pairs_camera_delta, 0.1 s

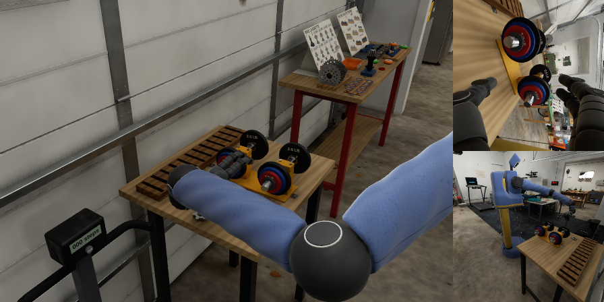R 29 81 1228, 53 -13 84, 42 -82 -39, 120, tips 0 -74 177, 15 68 178, -15 69 178. Base. Camera 831, 1 -86 -50

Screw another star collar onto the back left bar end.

position x=-35 y=-6 z=+20 rotation rx=-14.6 ry=-4.2 rz=+2.5 grip=-17 thumb thumb_x=+0 thumb_y=+7 thumb_z=+0 index index_x=+0 index_y=-13 index_z=+0 middle middle_x=+0 middle_y=-12 middle_z=+0
